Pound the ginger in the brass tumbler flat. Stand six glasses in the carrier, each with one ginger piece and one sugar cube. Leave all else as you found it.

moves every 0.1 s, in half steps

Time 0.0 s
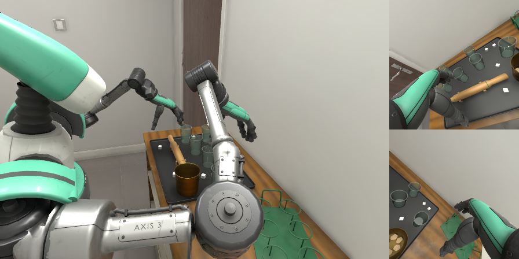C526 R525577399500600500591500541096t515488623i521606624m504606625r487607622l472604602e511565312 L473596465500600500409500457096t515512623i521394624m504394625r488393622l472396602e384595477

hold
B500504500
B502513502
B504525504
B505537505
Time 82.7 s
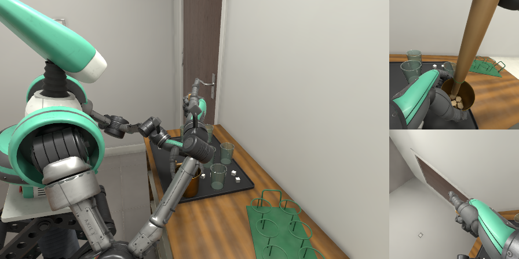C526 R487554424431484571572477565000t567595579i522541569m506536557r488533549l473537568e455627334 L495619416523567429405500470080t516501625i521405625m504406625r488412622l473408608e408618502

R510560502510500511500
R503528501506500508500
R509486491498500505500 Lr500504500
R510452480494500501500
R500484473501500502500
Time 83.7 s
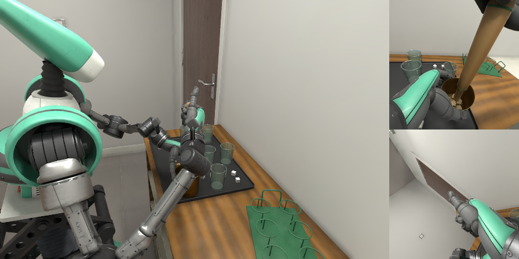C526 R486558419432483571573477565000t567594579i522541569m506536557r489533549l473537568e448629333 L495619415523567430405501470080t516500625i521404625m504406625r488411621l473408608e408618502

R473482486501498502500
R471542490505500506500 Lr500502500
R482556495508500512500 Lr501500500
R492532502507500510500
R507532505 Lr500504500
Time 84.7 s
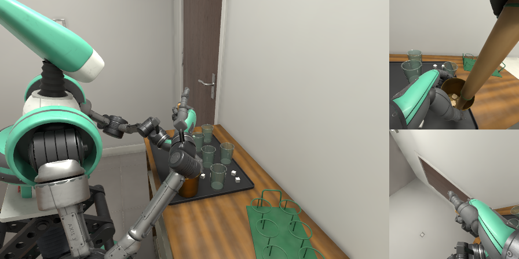C526 R480559417432482571573476564000t568594579i522541569m506536557r489533549l474537569e443631332 L495619416523567430405501469080t516500625i521405625m504406626r488411621l473408608e408618502

R520396508494498501500
R520344513498500501500
R520336519503502505500
R521348521505502506500e601380484 L500480500
R515402513e557414484 L503374501
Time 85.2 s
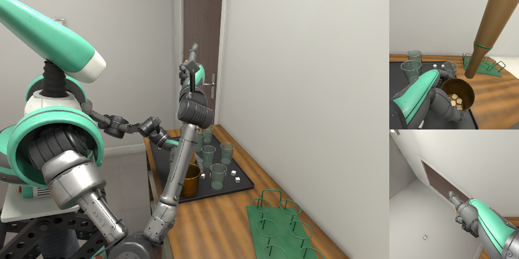C526 R485525421431483570572478566000t567595579i522541568m506536557r488533549l473537568e472608328 L495619416522568430405500470080t514501624i521405625m504406625r488411621l473408608e409618502

R508460503 L503294501
L496434497e526474498
R499506498 L496636497t504464498i499525500r500503501e439556507
R499536503 L496668502e426570507
R499560503 L495578503e463532502
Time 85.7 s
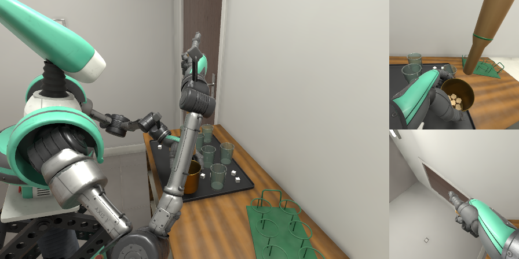C526 R486521421432482571573478565000t567595579i522541568m506536557r488533549l473537568e473605327 L495615415522568430405499470080t514501624i521405625m504406626r488411622l473408608e409618502

R497558499500500500500 L497516499t504464498m501510499r500504500e489506501
R498540496 L499506498
R497518499
hold
Lr500502500
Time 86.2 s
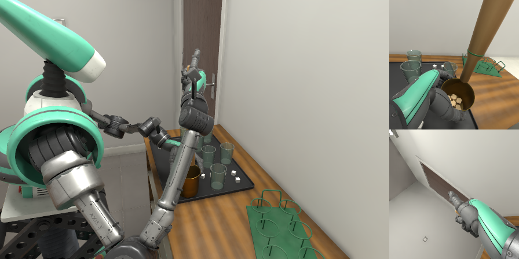C526 R486532421432481571573478565000t567595579i522541568m506536557r488533549l473537568e467612328 L495619415523567430405500470080t515501624i521405625m504407625r487412622l473408608e408618502

hold
R496506497
R478544491
R461584484
R463598484499500498500
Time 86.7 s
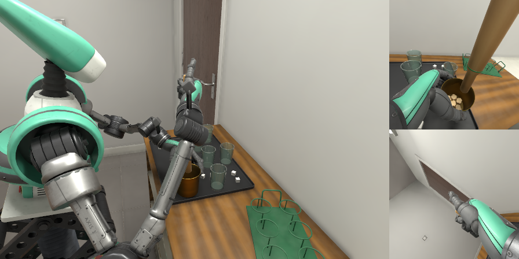C526 R482541419432481571573479565000t567595579i522541568m506536557r488533549l473537568e459620327 L495619416523567430405501470080t516501624i521405625m504407625r487412622l473408608e408618502

R478594491498500496500
R488588499500498500500
R496580500504498505500
R498554501505500506500
R501526506503500505500
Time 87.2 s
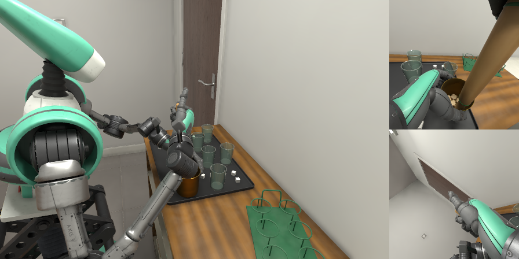C526 R478559418432480571573476564000t568594579i522541569m506536557r489533549l474537568e440631330 L495619416523567430405501470080t516501624i521405625m504406625r487411622l473408608e408618502

R506484522497498504500 L502502499
R508450534494498501500
R499482534502500504500e528488498
R491546527508502507500e458524514
R490558516510500511500
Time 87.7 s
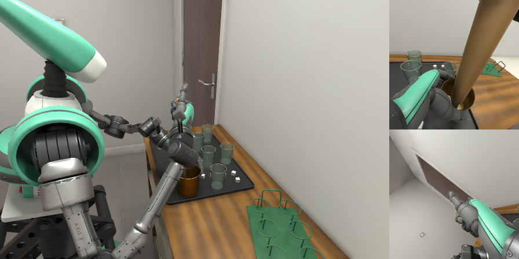C526 R478557424431482571573478565000t567595579i522541569m506536557r488533549l473537568e445629330 L495619416523567430405500470080t516501624i521405625m504406625r487411622l473408608e408618502

R499526507504500509500
R521484498498500505500 Lr501504500
R536450491496500502500
R529482486502500504500
R514546489506500508500 Lr500501500
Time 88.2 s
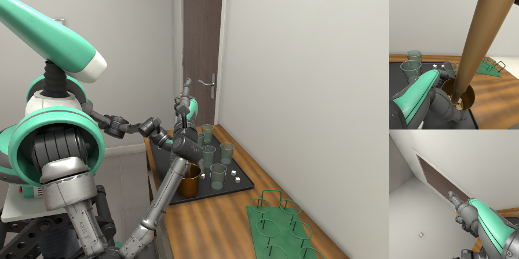C526 R481555424431484571573478565000t567595579i522541569m506536557r488533549l473537568e451627330 L496619416523567430405500470080t516501624i521405625m504406625r488412622l473408608e408618502

R505558496510500511500
R504524503506500508500
R522484518498498505500 Lm500511500r500504500
R534450528494498501500
R527482527501500502500
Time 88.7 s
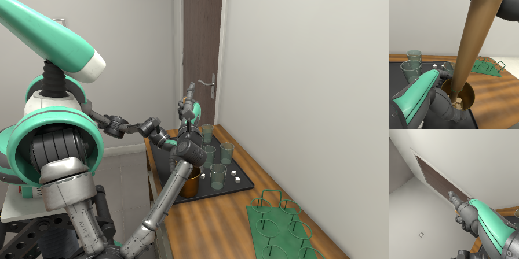C526 R484555426431484570572478566000t567595579i522541569m506536557r488533549l473537568e454626332 L495619416523567430405500470080t516501625i521405625m504406625r488411622l473408608e408619502

R512546521508502507500 Lr500501500
R503558512510502511500
R502524504506500508500
R518484491499500503500e515488490 Li499527500r500504500
R527450478496500500500
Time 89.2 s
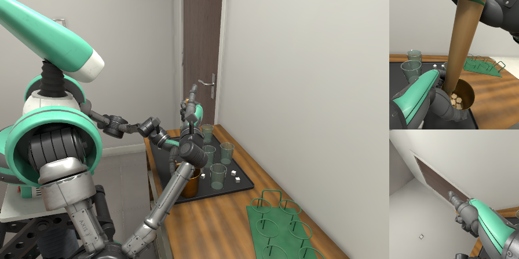C526 R486559428432482571573478565000t567595579i522541569m506536557r489533549l473537568e453627334 L495619416523567430405501470080t516500625i522405625m504406625r488411622l473408608e408618502

R522480472501500502500
R507546479505500506500 Li498526500r500501500
R501560488509500509500
R498526496508498507500
R502484490499498503500 Lt501465497r501504500
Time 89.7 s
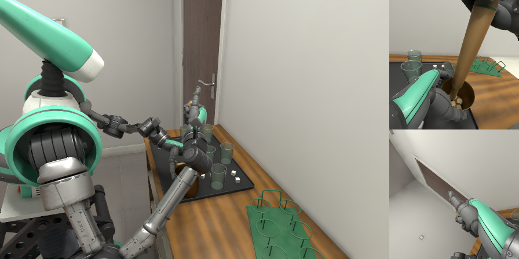C526 R488559423432481571573477564000t568594579i522541569m506536557r489533549l474537568e450629334 L495619416523567430405501470080t516500625i521404625m504406626r488411622l473408608e408618502

R498450477495500498500
R486478471501500502500
R481542478505500506500 Li499525500r500501500
R488556490509500509500
R497530499508500507500
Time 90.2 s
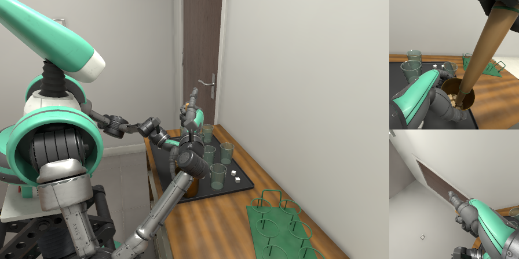C526 R485559417432480571574477564000t568594579i522541569m506536557r489533549l473537568e445630332 L495619416523567430405501470080t516500624i521404625m504406626r488411622l473408608e408618502

R509528505505498511500 Li499526500r500504500
R511528504
hold
hold
R512460505498498505500
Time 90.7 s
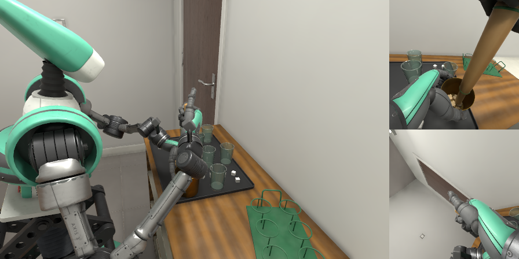C526 R484559417432481571573476564000t569594579i522541569m506536557r489533549l474537569e445630331 L495619416523567430405501469080t516500624i522404625m504406626r488411622l473408608e408618502

R512394510493498499500e595436476
R508332512e625402477 Lr500502500
R502316517504500503500e623378482
R499342516504502505500e591382480 L498444501
R500414509e540428483 L503324501e578428495
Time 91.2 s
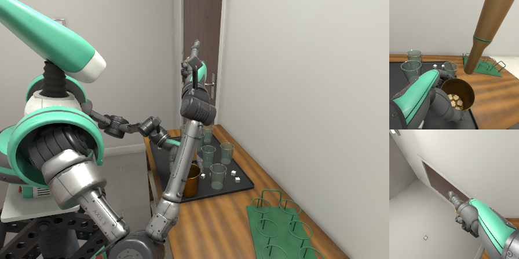C526 R486527421430483570572478566000t567594579i522540568m506536556r488533549l473537568e473605327 L495619416522568430405500470080t515501624i522405625m504406625r488411621l473408608e409617502

R500472500e508476489 L502330499
Re497498495 L496524495
R500514500501502502500 L497666499
R500546504 L495634503
R499562503 L496546502
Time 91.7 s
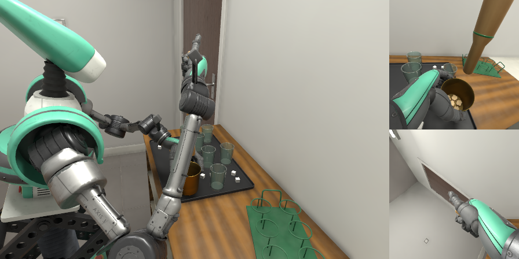C526 R486524421432481571573479564000t567594579i522540568m506536556r488533549l473537568e471606326 L495618416522567429405500470080t514501624i521405625m504406625r487411621l473408608e408618502

R496552497 L499508498
R496530497 Lt504464498
hold
R501502502
hold
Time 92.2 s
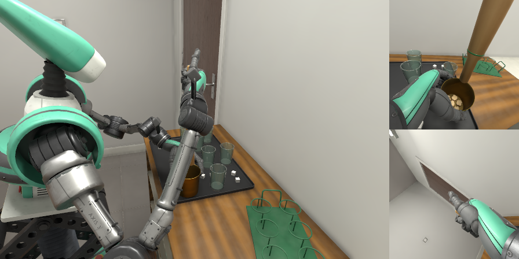C526 R486532421432481571573479564000t567595579i522540568m506536556r488533549l473537568e467612326 L495619415523567430405500470080t515501624i521405625m504406625r488411621l473408608e408619502

R500500500
R487520506
R462562523499500498500
R451592531
R460596524498498496500e430556503
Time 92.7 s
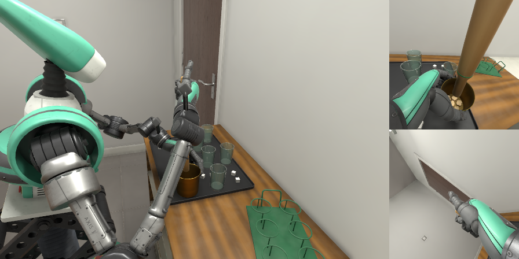C526 R480543425432481571573478564000t567595579i522540568m506536556r488533549l473537568e459619327 L495619415523567430405500470080t516501624i522405625m504406625r488411621l473408608e408619502

R478590511e431548505
R491586504503500501500e427546511
R496570502505500506500
R498540501506500508500
R503510496501498506500
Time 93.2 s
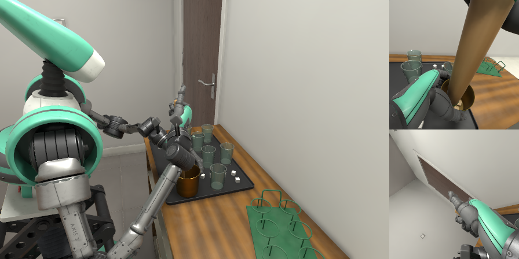C526 R476559426432481571573476564000t568594579i522541569m506536557r489533549l473537568e445628328 L495619416523567430405501470080t515501624i522405625m504406626r488411621l473408608e408618502

R513464480497498504500
R515456466497500504500
R503508465503500505500 L500500500
R496558478509500509500
R496548491510500511500
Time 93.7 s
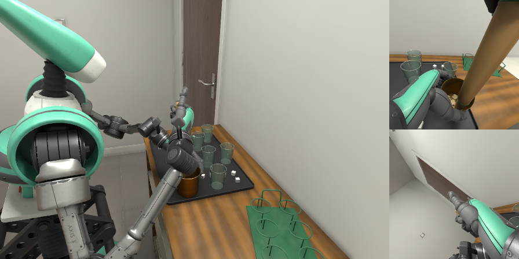C526 R477559419432480571574477564000t568594579i522541569m506536557r489533549l473537568e441629328 L495619416523567430405501470080t516501624i522405625m504406625r488411621l473408608e408619502

R509510500502498508500
R533464495497498504500
R541456489498498501500
R527508487504500503500
R514558491507500510500
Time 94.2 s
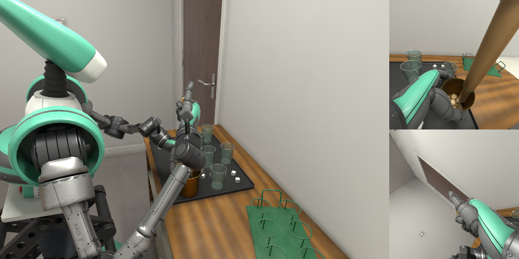C526 R483557417431483570572477565000t567595579i522540569m506536557r488533549l473537568e447627328 L495619416523567430405500470080t516501624i522405625m504406625r488411621l473408608e408619502

R505548496508500512500
R503510510502500508500
R507464528497500504500e545476487
R503456534498500501500
R493510528504500503500
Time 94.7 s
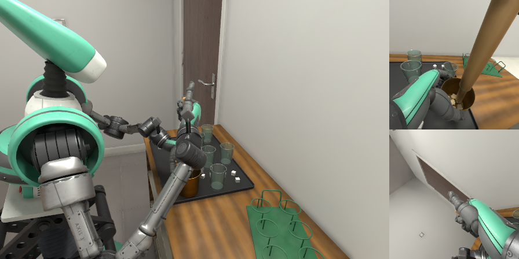C526 R483554421431484571572477565000t567595579i522540569m506536557r488533549l473537568e451625327 L496619416523567430405500470080t516500624i522405625m504406625r488411621l473408608e408619502

R489558519507500510500
R494548510508500512500
R508510512501500506500
R528464522496500502500
R536456527498500501500
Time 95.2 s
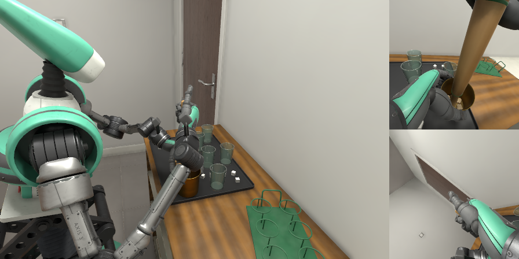C526 R483557425431483571573478565000t567595579i522540569m506536557r488533549l473537568e451626329 L495619416523567430405501470080t516500624i522405625m504406626r488411621l473408608e408619502

R527508523504500503500
R514556515507500510500
R504548507510502511500
R505508497503500505500
R517464480496500500500i500500496 Lm499511499r501503501
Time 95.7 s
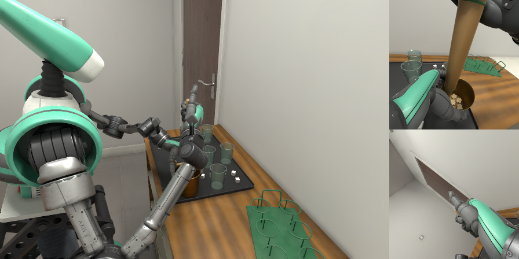C526 R486559428432481571573477564000t568594579i522541569m506536557r489533549l474537569e452627332 L495619416523567430405501470080t516500625i522404625m504406626r488411621l473408608e408619502

R522456467497500499500
R509504464504500503500
R502552477508500507500 Lt501464497r500504500
R499544489509500509500
R501528502505498506500
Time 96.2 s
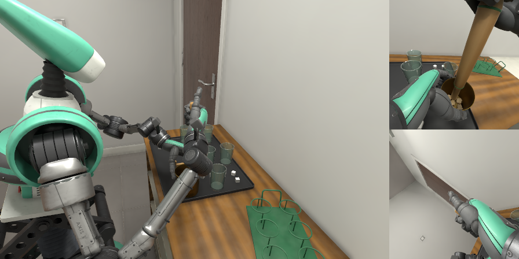C526 R488559421432479571574477564000t568594579i522540568m506536557r489533549l473537568e449628331 L495619416523567430405501470080t516500624i521404625m504406625r488411622l473408608e408619502

R507526505504498509500
Re481510503
hold
hold
R506462504499498503500
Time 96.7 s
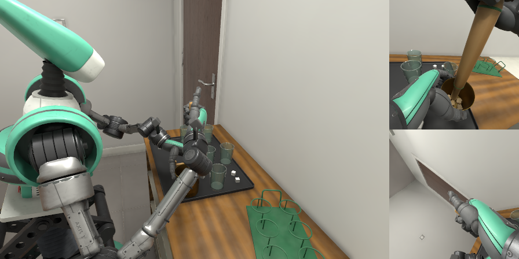C526 R488559421432480571573476564000t568594579i522540568m506536557r489533549l474537569e450627331 L495619416523567430405501470080t516500624i522404625m504406625r488411622l473408608e408619502

R504396505492498497500
R495328498499500498500
R483306497504502503500e605378478
R483346497e574396482 L498422501e535468503
R492424497504502503500e531446490 L503300501e589416496
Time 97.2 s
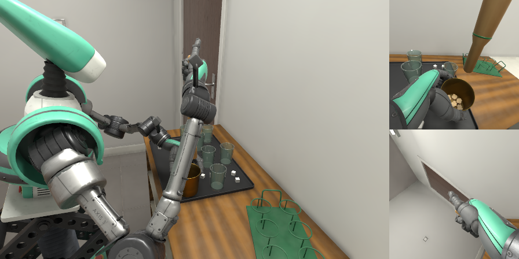C526 R486523421431482570572478565000t567595579i522540568m506536556r488533549l473537568e473604326 L495615416522568430405500469080t515501624i521405625m503406625r487412622l472408608e410617502

R499480498 L501358497e563442496
L496572497e466530503
R498522501 L496676502t500464497m501510499r501502500e421574507
R497552504 L494610501e448544503
R498562501 L497530499
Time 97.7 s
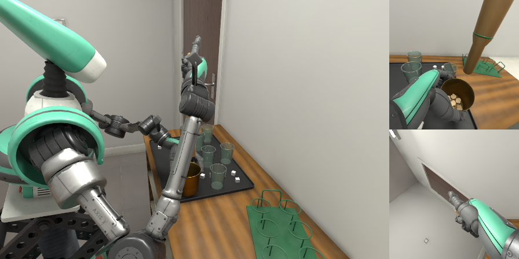C526 R486526421432481571573478564000t567595579i522540568m506536556r488533549l473537568e471607326 L495619416522567429405500470080t514501624i521405625m504406625r488411622l473408608e408618502

R498548496 L499506498r501504500
R499526498
R498510501
Lt503464498
hold
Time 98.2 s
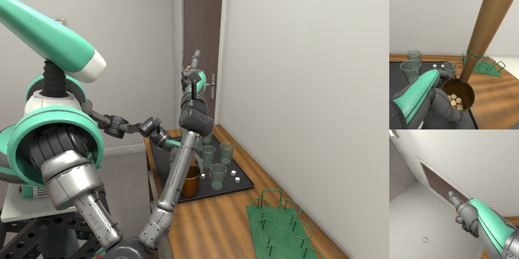C526 R486533421432481571573478564000t567595579i522540568m506536556r488533549l473537568e467612326 L495619415522567429405500470080t515501624i522405625m504406625r488411622l473408608e408618502

hold
R501526515
R502570537
R502596541
R501596529498500496500
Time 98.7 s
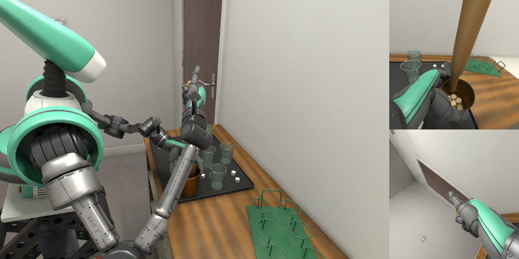C526 R487547427432481571573478564000t567595579i522540568m506536556r488533549l473537568e462619329 L495619416523567429405500470080t515501624i522406625m504407625r488412622l473408608e408618502

R498590514499500498500 Lt503463498r500502500
R498584505502500504500
R498564501505500506500e448534508
R498534501508498507500
R501502502503498505500 Lr500504500
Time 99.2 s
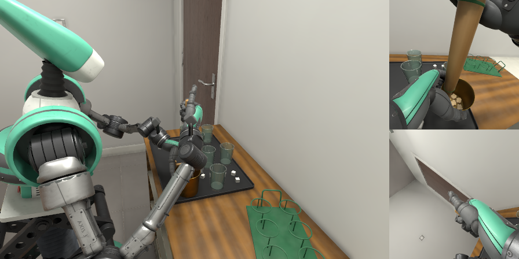C526 R485559428432480571573477564000t568594579i522541569m506536557r489533549l474537568e451627331 L495619416523567430405501470080t516500625i522405625m504406625r488411622l473408608e408618502

R500458500497498504500
R480442485500500500500
R447462473501500497500 Lr500502500
R446516475503500501500
R471560490505500506500
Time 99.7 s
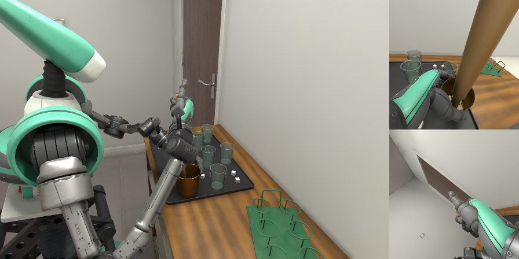C526 R477556424432481571573478564000t567594579i522540568m506536556r488533549l473537568e450625326 L495619415523567430405501470080t516501625i522405625m504406625r488411622l473408608e408618502

R493566499506498508500
R501538502506498508500
R515502504501498506500
R535454503496498502500e563468492
R539462499
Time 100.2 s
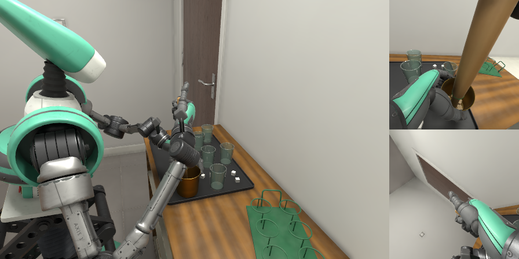C526 R480554424431484571572477565000t567594579i522540568m506536556r488533549l473537568e449626327 L495619416523567429405500470080t516501625i522405625m504406625r488411622l473408608e408619502

R526526498504500505500
R512562501508502512500
R503540501510502511500
R500502496502500508500
R499456480495498503500 Lt501465498m500512500r500505500
